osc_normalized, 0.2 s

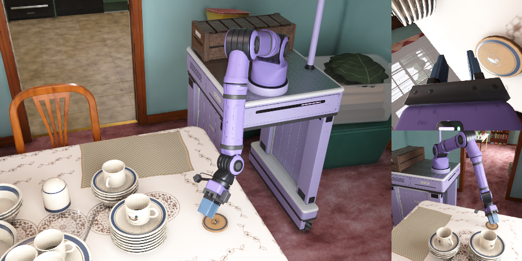R 820 -579 72, 45 -62 -64, -37 53 -77, 41. Camera 1862 -991 1133, -79 28 -55, 32 95 2

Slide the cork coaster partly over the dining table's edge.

[-0.005, 0.008, -0.026, 0.000, 0.000, 0.000, 0.13]
